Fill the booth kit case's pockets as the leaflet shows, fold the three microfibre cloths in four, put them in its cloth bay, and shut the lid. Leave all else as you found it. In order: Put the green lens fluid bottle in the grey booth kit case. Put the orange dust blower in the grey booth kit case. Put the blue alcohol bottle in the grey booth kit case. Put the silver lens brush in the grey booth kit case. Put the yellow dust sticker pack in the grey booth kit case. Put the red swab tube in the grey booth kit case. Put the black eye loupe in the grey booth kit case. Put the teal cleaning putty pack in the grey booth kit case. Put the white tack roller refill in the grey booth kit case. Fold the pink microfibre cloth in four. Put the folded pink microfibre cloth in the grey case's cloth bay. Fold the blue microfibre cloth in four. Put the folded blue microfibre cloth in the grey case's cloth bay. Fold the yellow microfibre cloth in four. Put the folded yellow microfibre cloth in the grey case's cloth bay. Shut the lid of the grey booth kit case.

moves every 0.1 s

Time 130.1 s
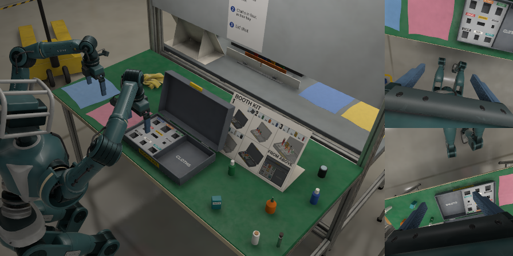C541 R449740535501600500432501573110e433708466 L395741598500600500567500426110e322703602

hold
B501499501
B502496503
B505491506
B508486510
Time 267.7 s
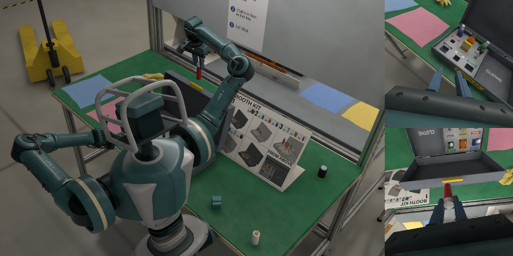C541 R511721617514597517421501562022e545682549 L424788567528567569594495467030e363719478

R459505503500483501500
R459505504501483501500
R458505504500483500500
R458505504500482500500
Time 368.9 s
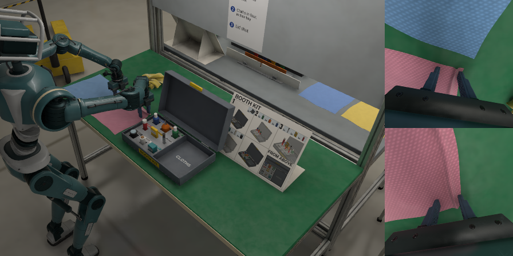C541 R438823655501600500573500569042e433744584 L398823692500600500568500574042e331734691

hold
hold
R499502500500500501494 L500502501500500501494
Le503499498
L500502500500500500500
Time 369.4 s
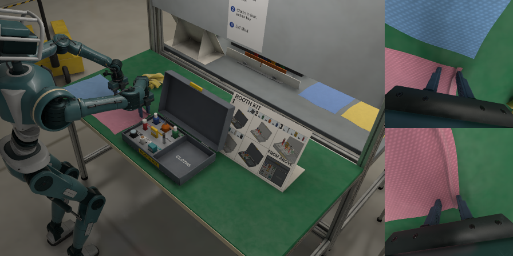C541 R438823655500600500573500569036e434744584 L398823692500600500568500574036e331734691

hold
hold
hold
R499502500499500500494 L500502500500500500494
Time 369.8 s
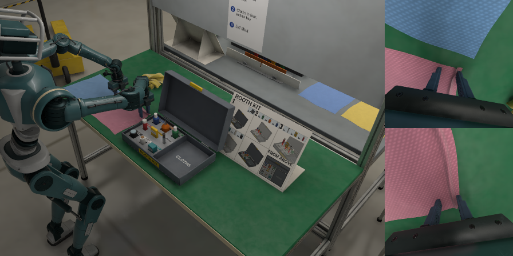C541 R438823655500600500573500569036e434744584 L398823692500600500568500574036e331734691

hold
L500502500500500500494
hold
R499502500500500501494 L500502501500500500494
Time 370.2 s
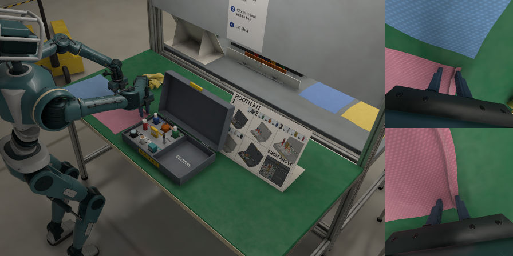C541 R438823655501600500573500569026e433744584 L398823692500600500568500574029e331734691

hold
R500502499500500501497
hold
R499502499500500500495 L500502500500500500494
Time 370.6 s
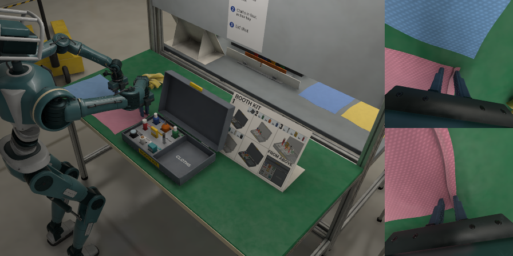C541 R438823655500600500573500568018e433744584 L398823692500600500568500574020e331734691

hold
L500502500500500500497
R500502500
R500502500499500501494 L500502500500500500495
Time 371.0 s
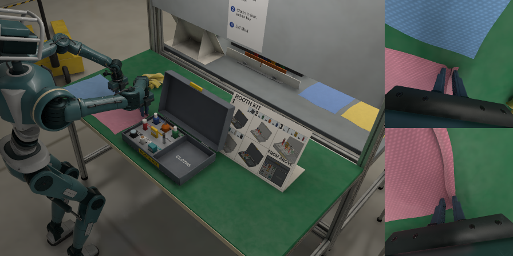C541 R438823655500600500573499568013e433744584 L398823692500600500568500574013e331734691

hold
hold
hold
R499502499500500500496 L500502500499500501496
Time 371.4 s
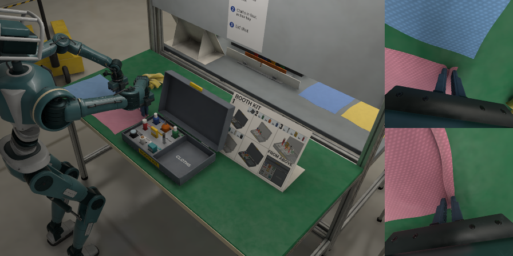C541 R438822655500600500573500568007e433744584 L398823692500600500568500574008e331734691

hold
L500502500500500500500
hold
R499502500499500500497 L500502500500500500497
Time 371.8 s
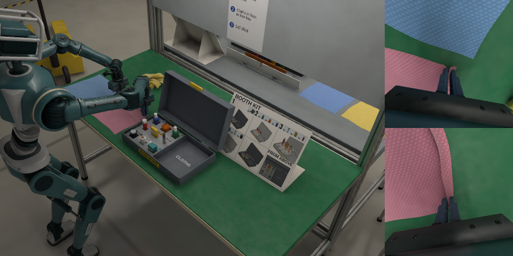C541 R438823655500600500573499568002e433744584 L399823693500600500568500574003e331734691

hold
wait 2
L500502499500500500497
R499502500500500501504
hold
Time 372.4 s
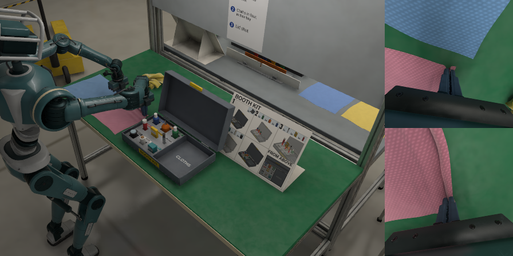C541 R438823655501600500573500568002e433744584 L399823693500600500567500574002e331734691

L500502499500500500504
hold
hold
hold
R498494498502499499500 L498494498501501499500
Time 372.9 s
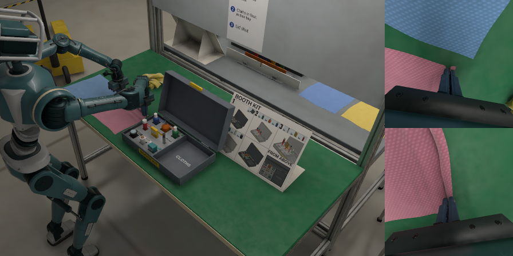C541 R438823655500600500573500568002e433744584 L399823693500600501567499574002e331734691

R496487496503499497500 L496487496503501497500
R495482494504500495500 L495482496504500496500
R494484494504500495500e508484488 L495484495504500496500
R494487494504500496500 L495487495504500496500
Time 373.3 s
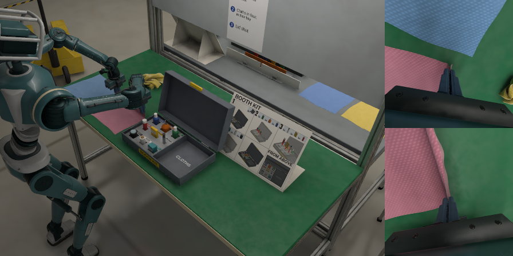C541 R436816653507600506572491569002e437739579 L396817690506600506568492573002e327727693

R493488493504500496500 L494488493504501496500
R492488491504500496500 L492489492504501496500
R491489490504500496500 L491490492504500496500
R490491490504500496500 L491491491504500496500
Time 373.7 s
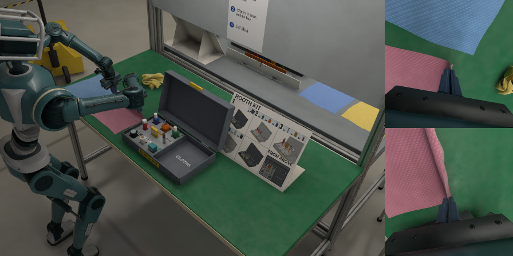C541 R432811649513598512571482568002e440735573 L393812687512599512567483572002e323720695

R488493489504500496500 L490492490504500496500e488494505
R488494488504500496500 L489494489504501496500e488496505
R487494488504500496500 L489495489505500496500e491493503
R487496487504500496500 L489495488505500496500
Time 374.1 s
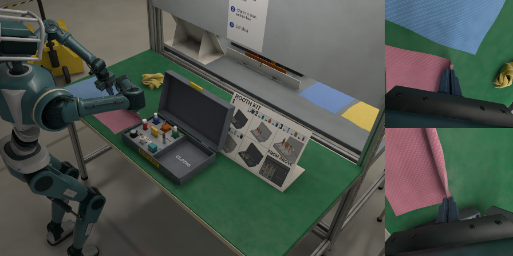C541 R427809644518597518570474567002e441732568 L389809682518597518566474570002e319717696

R487498486504500496500 L488497487504500496500
R486499486503500495500 L487499488504501496500e490501505
R486500486503500495500 L487501487504501496500e489509507
R486502486504499496500 L488503488504500496500
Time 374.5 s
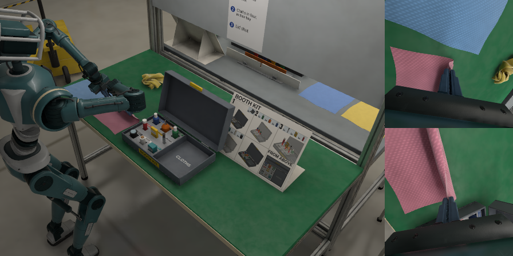C541 R421808638525594524568466565002e442732564 L383809677524594524565466568002e315717698

R487503486504500496500 L489503488505500496500
R488505487504500496500 L489504489505500496500
R488506489504500495500 L489506490505500496500
R489507489504500495500 L490508491504500496500
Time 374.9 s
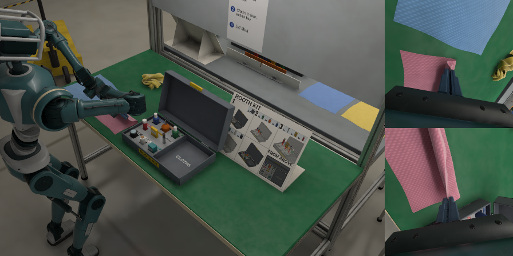C541 R416810633531590530565457563002e443734562 L379811673529591530563458565002e315720698

R490508490504500496500e500505500 L491508491504501496500
R492510491504500496500 L492509492504501496500
R493510493504500495500 L493510493505500496500
R493512493504500495500 L494512494505500496500
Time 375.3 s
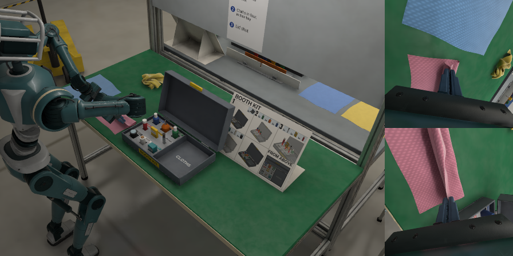C541 R413814630536586535562450560002e443737562 L376815669535587536561450562002e316724698

R494512494504500496500 L494513494505500496500
R494514494504500496500 L495514495504500496500
R496514495503500496500 L496513496504500496500
R497509497502500497500 L498509498503501497500
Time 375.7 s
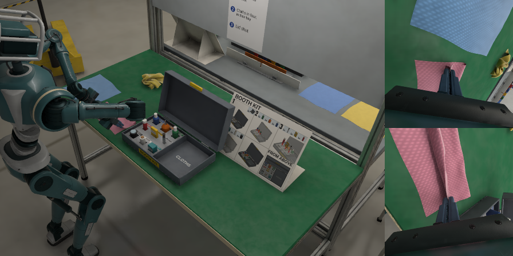C541 R410820627541582539559443558002e442743563 L374820667540582540558443559002e319731698

R499503499
hold
hold
R502499501500500500510 L501498502500500500510
R503498502500500500518 L502497503500500500518
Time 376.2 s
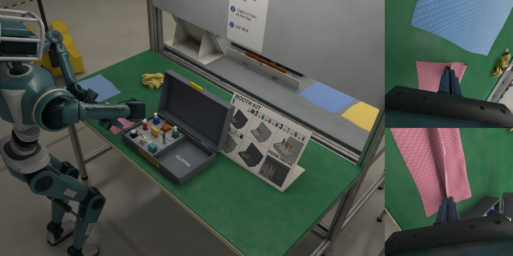C541 R411820627541582540559443557005e442744563 L374820667540582541558443558003e319732698

R504497503 L503497503
R503496504500500500516 L503497503500500500518
R503496504 L504497504
R503497503 L503497503
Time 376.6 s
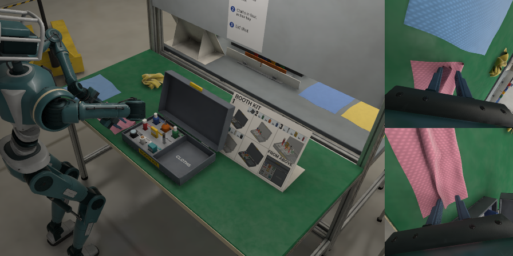C541 R412818629541582540559443557030e442743563 L375819669540582541558443558030e319730698

R502498502 L502498502
hold
R500500500
hold
R500501499499500501500 L500500500499500501500e503495498
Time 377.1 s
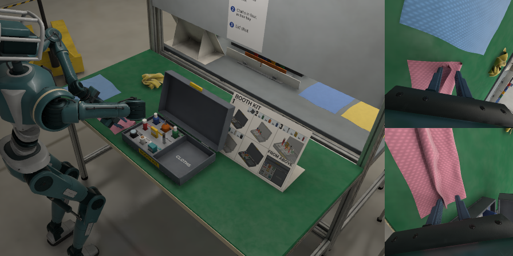C541 R413818629541582540559443557030e442742563 L376819669540582541558443558030e318730698

R499502499496500505500 L499501499496499505500e500494500
R499502499492500509503 L499502498492499509503
R499502499489500510500 L499503498489500511500
R499501499489499511504 L499503498488500511506
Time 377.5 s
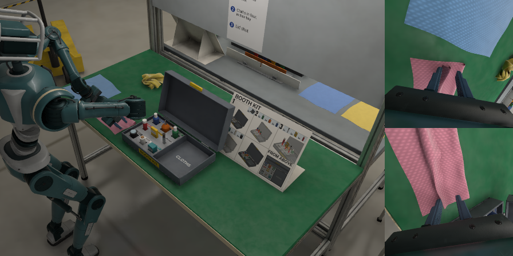C541 R412819629533589531564455562033e442740563 L375819669531589532563455564033e318727698

R497502497490499511500 L497503497489500510500
R496502496490500511503 L496502496490500510503
R495503496490500511500e500493503 L495502495490500510500
R495502496491500510508 L495502495490500510508
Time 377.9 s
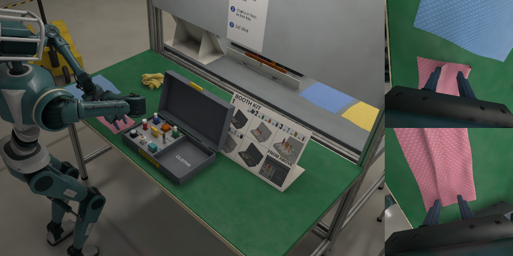C541 R411820627518597517569475568040e443737563 L374820667517597518568475569040e317725698

R493501494492500508500 L494502493491500509500
R491501492493500507507 L492501492493500507507
R490501491494500507500 L490501491494500506500
R490500490495500506506 L490501490494500506506
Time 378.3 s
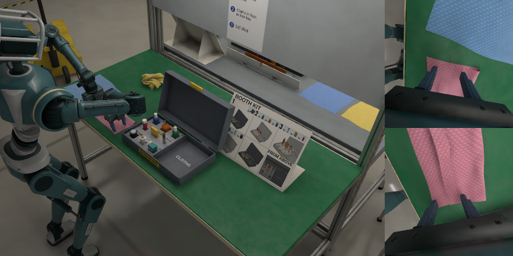C541 R408820625508599508571489570055e442736564 L371821665508599508570489571055e316725699

R490500490496500504500 L490500489495500505500
R489500489496500503505 L489499489496500503505
R489499489497500503500 L489499489497500502500
R490499490498500503500 L489499490498500502500
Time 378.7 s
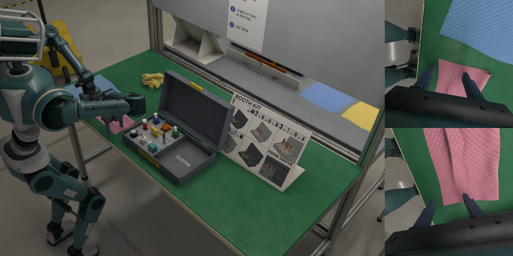C541 R403820620501600501571498570066e443737563 L366821660501600501570498571066e315726699

R490499490 L491499490
R491499491 L491499491
R491499491499500500500 L491499492
R492498492 L492498493
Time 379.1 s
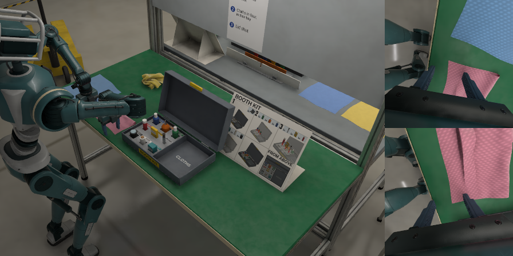C541 R399820616500600500572500570066e443737562 L362820656500600500570500571066e315726699

R493494494 L494493494
R496488496 L496488496
R497485497e501489498 L497486496
R498484498 L498484498
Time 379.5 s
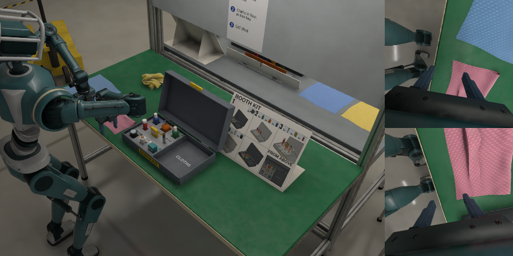C541 R397815614500600500571500570066e443735561 L360816654500600500570500571066e314723699

R502479502 L502479502
R506474506 L506474506
R509471508 L509471508
R508472508 L508472508e494482498
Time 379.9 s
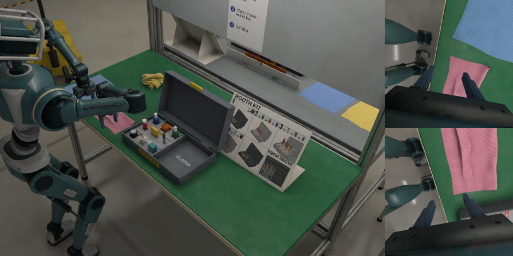C541 R399805616500600500572500570066e443729559 L362806656500600500570500571066e311717700

R505482505 L505482505
R502493502
hold
hold
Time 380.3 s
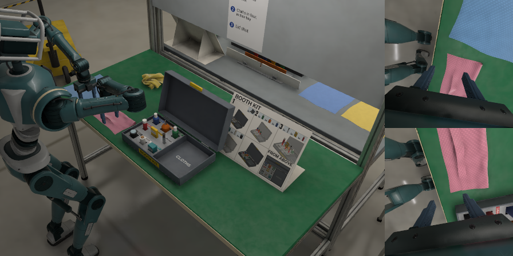C541 R400801617500600500572500570066e443727559 L363801657500600500570500571066e310714699

R502502502 L503502502499500501500
R506504505500500500495 L506504506499500501494
R511506511 L513507513
R516508516499499501495 L518510519499500501493
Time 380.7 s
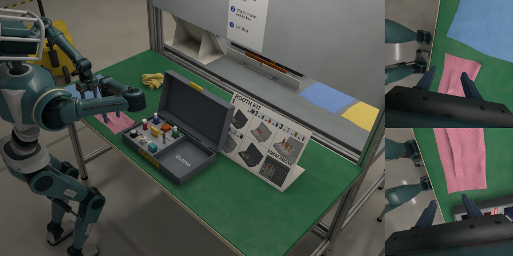C541 R403802619500600500572500570061e443728560 L366803660499600499570501571060e311716699

R521510520 L523513523
R524512522499500501496e498504511 L526514525499500501494
R525512523500500501500 L525515525499500501500
R524512523500499501495 L522516522499500501500
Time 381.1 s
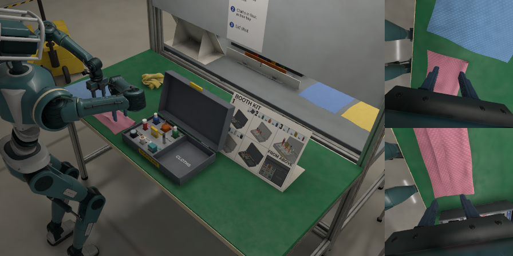C541 R412807628498600498571503570053e443730564 L376809670497600498570504571048e315721699

R522513521 L517517517
R520513519499500501500 L512517511
R515514514 L507516507
R510515510500500500500 L503515504
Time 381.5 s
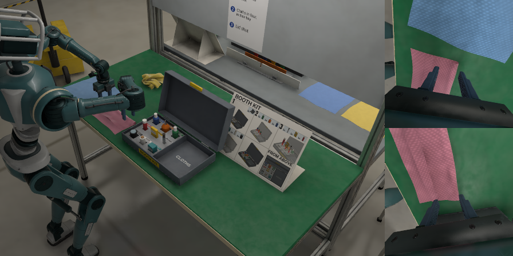C541 R420812636496600496571505571048e441734569 L382816675497600497570505571048e319727698

R506515506 L502511502500500500500
R504514504 L501506501
R503510502 L501502500
R501506501 L500501500
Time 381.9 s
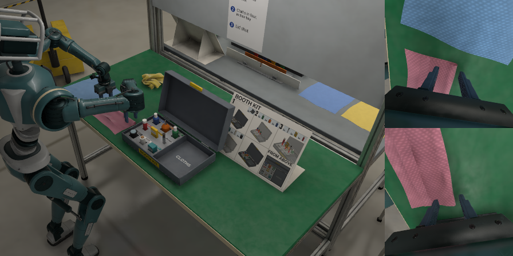C541 R422818638497600497570505571048e440737571 L382819676497600497570505571048e320729697

hold
hold
R500500500
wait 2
R499503499 L500503500
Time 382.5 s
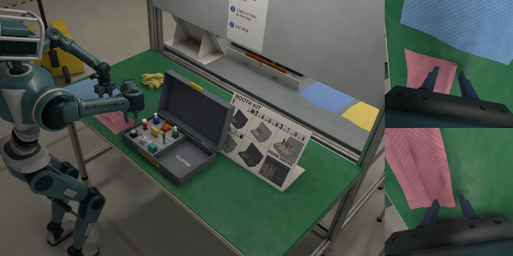C541 R422818638497600497570504571048e440737571 L382819676497600497570505571048e320729697

R499506498 L500506500
R498507498 L500507500
R498507499 L501507500
R498507499 L501507500
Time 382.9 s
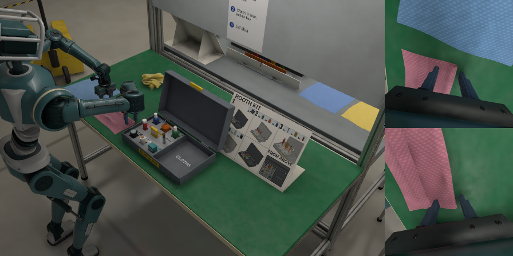C541 R421821637497600497570504571048e440739571 L382822676497600497570505571048e321731697

R499507498 L500507500
R499504499 L500504500
hold
hold
R500501500 L500502500
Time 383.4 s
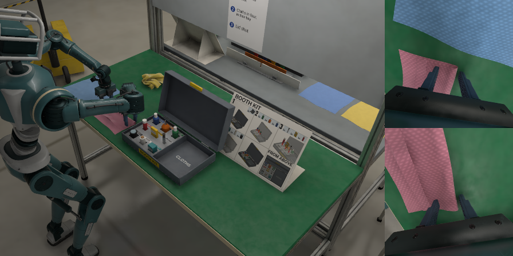C541 R421823637497600497570504571048e440740571 L382823676497600497570504571048e321732697

R500502500500500500495 L500502500500500500495
R499502499 L499502499
R498502498500500500494 L498502498499500500494
R497502497499499501494 L497502497
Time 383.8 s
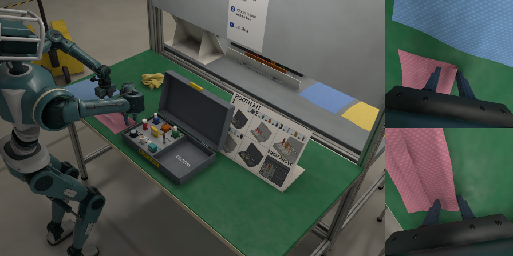C541 R421823637498600498570503571041e440739571 L383823676498600497570504571038e321732697

R497502497499499501494 L497502497500500501495
R497502497499500501494 L496502497
R497502497500500500494 L497502497500500501494
R497502497500500500494 L497502497
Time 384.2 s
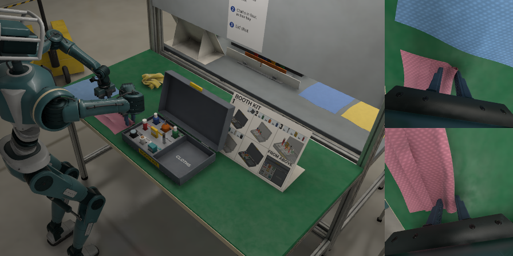C541 R420823636498600497570504571029e440739571 L382823675497600497570504571027e320731697

R497502497500500501494 L497502498499500500494
R498502498499500501495e500501499 L497502497e500497500
R498502498499500500494e500497501 L498502498500500500494
R498502498500501500494 L497502498
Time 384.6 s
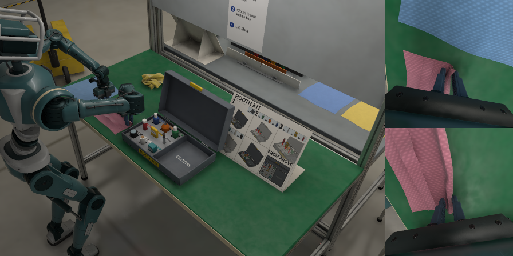C541 R419823635497600496570505571017e440739571 L381823674497600497570504571016e320730697

R499502498500501500494 L497502498500500501494
R499502498500500500500 L497502498
R499502499500500500496 L497503497499500500497
R498502498 L497503497
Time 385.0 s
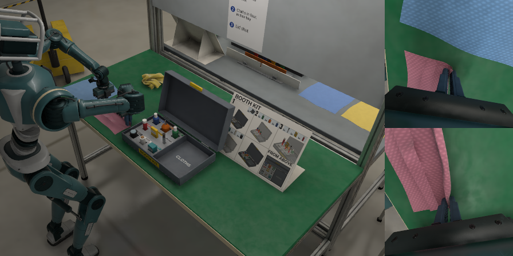C541 R418823634497600497570504571005e440739571 L380823673497600497570504571007e320730697

R498502497500500500497 L496503497500501500497
R498502497 L496503497500501501500
R498502497 L496503497
L497503497
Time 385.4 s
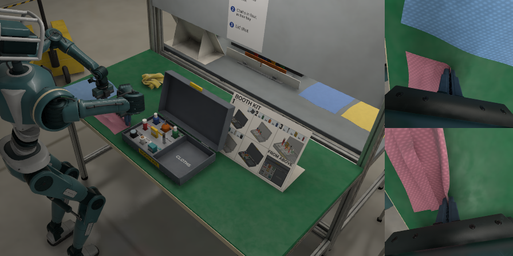C541 R418823634497600497570504571003e440738570 L380823673497600498570504571003e320730697

L497503497499500501497
R500502498500500500504
hold
L498503499499500500504
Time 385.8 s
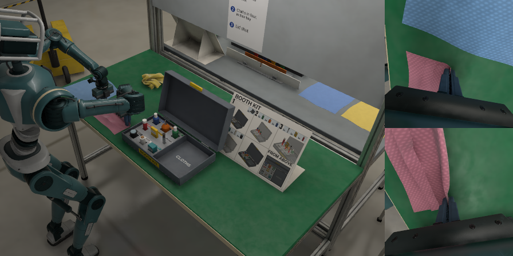C541 R418823634498600497570504571003e441738570 L379823672497600497570504571002e320730697

hold
L498503499500500501500
hold
hold
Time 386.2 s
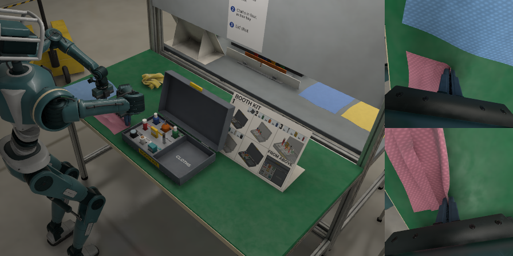C541 R418823634498600497570504571003e441738570 L379823672497600497570504571003e320730697

hold
R500501498 L498501498
R499499498 L497500498
R499495498 L497496498500500500500
R498491498 L497492498
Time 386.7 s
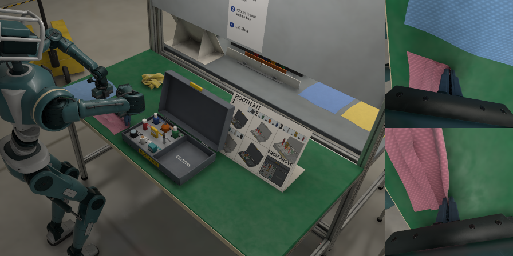C541 R417822633497600497570504571003e441738569 L379823672497600497570504571003e319730697

R498488498501500499500 L497488498501500499500
R497487497 L497487498501500499500
R497486497501500499500 L497486498501500499500
R497486497501500499500 L497486497501500499500
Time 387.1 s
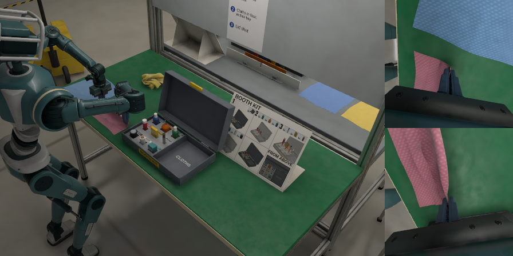C541 R416817632498600498570503571003e442735567 L377818671498600498570503571002e317726698

R496486497501500499500 L497486497501500499500
R496486497501500499500 L496486496501500499500
R495485496 L494485495
R494484494 L494484495
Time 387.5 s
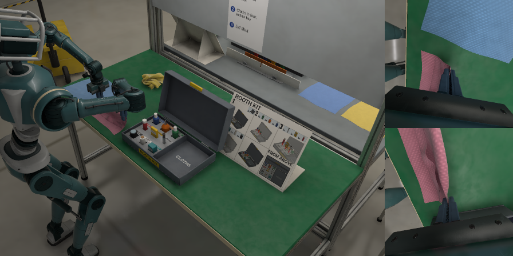C541 R414811631500600500570500571003e442732565 L376811669500600500571500571002e315722699

R493484493 L493484494
R492484493 L493484493
R492484493 L492484492e494487500
R493483493 L492484493
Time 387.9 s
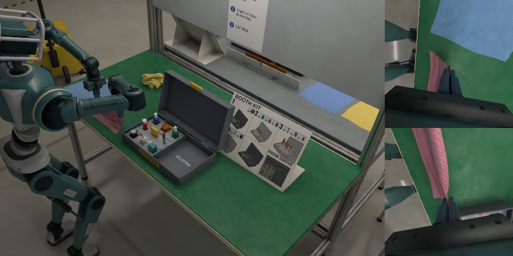C541 R411804628500600500570500571003e443728563 L373804666500600500570500571002e312718699

R493483493 L492484493
R492484493 L492484493
R493486493 L493485493
R494487494 L494487494
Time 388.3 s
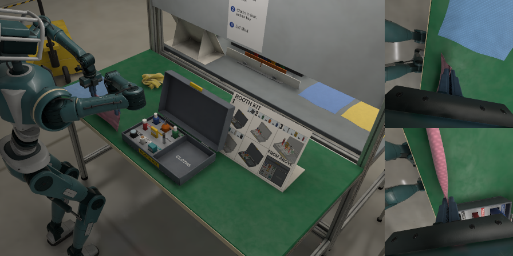C541 R408797625500600500570500571003e443725561 L369798664500600500570500571002e309713699

R496491496 L496491496
R498495498 L497494498
R499498499
hold
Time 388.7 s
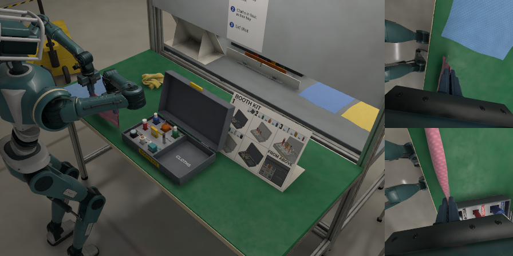C541 R407794624500600500570500571003e443724560 L368795662500600500570500571002e308712699

hold
hold
R500500500
hold
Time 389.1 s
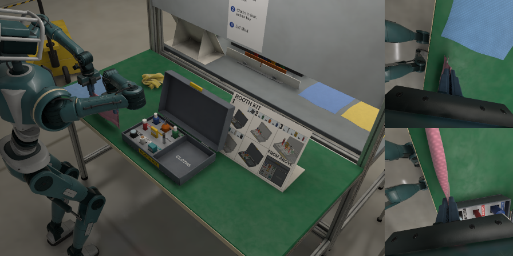C541 R407794623500600500570500571003e443724560 L368795662500600500570501571002e308712699

hold
hold
hold
hold
